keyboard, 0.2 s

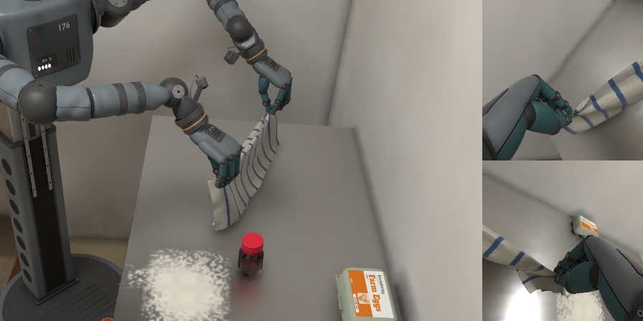R 30 864 1046, 6 100 -3, 93 -7 -36, 0, tips 14 38 125, 21 50 125, 4 47 126, -12 47 121, -27 49 109. L 152 882 1356, 5 100 -2, -93 6 37, 0, tips 15 -36 125, 22 -49 125, 4 -49 125, -12 -47 122, -28 -49 109. Camera 1010, 5 61 79, 100 -8 0

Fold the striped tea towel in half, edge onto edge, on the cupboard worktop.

R> a2 r9 w1 k1 l3 L> a3 f2
